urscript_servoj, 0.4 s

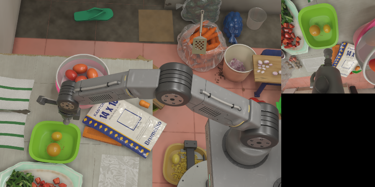R joints 8 53 0 72 2 48 -9, 675 -80 934, 14 0 -99, 0 -100 0, 40. Torso joints 538. Base. Camera 494 601 2426, -4 -47 -88, -100 -1 6
servoj([0.1350, 0.9219, -0.0019, 1.2530, 0.0287, 0.8296, -0.1549])
rq_move(0)
set_torso([0.538])
set_base([0.000, 0.000, 0.0000])

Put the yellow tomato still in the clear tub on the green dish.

halt
